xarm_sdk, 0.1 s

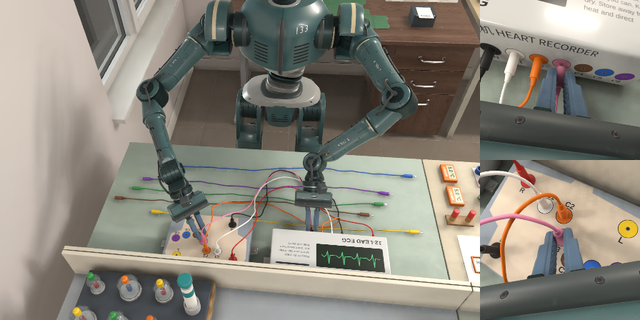R 647 -198 68, 49 43 -76, 66 -75 0, 11. L 584 133 44, 77 2 -64, 1 -100 -2, 11. Base. Camera 1301 48 1145, -66 -12 -74, -13 99 -4
right.set_servo_cartesian([646.5, -197.9, 68.5, -179.9, -40.3, 41.0])
right.set_gripper_position(82)
left.set_servo_cartesian([584.1, 132.6, 44.5, -178.5, -50.0, -0.8])
left.set_gripper_position(82)
base.move(0.0, 0.0, 0.0)

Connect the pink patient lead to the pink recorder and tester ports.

right.set_servo_cartesian([646.0, -197.0, 52.2, -179.9, -39.0, 41.3])
right.set_gripper_position(0)
left.set_servo_cartesian([596.0, 133.2, 45.3, -178.6, -50.9, -0.7])
left.set_gripper_position(0)
base.move(-0.1, 0.0, 0.0)
